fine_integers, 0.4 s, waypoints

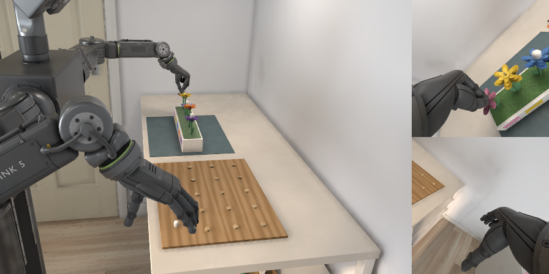R 358 -441 286, 0 0 -100, 100 0 0, 81, tips 13 -10 103, 18 89 104, 3 90 105, -11 90 102, -24 88 86. L 425 660 149, 0 0 -100, -100 -8 0, 0, tips 13 -33 105, 19 -37 104, 4 -34 101, -8 -35 49, -18 -34 45. Base. Camera 376 -924 661, 9 90 -42, 100 -8 4
35843,-44073,28601,-22198,-22205,-11,8060,1253,-1035,10329,1775,8898,10427,330,8962,10528,-1055,8989,10218,-2367,8784,8576,42542,65968,14876,-23086,21295,11,0,1286,-3258,10501,1890,-3747,10382,433,-3387,10131,-846,-3504,4947,-1807,-3407,4488,0,0,0

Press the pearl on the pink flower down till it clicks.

35987,-43923,28640,-22198,-22208,7,8060,1252,-1034,10329,1776,8898,10428,330,8961,10529,-1056,8989,10218,-2368,8783,8577,42708,66103,15867,-23110,21312,-3,16,1351,-4423,10172,1866,-3585,10347,475,-3649,10317,-823,-3585,4759,-1798,-3454,4376,11,4,-1
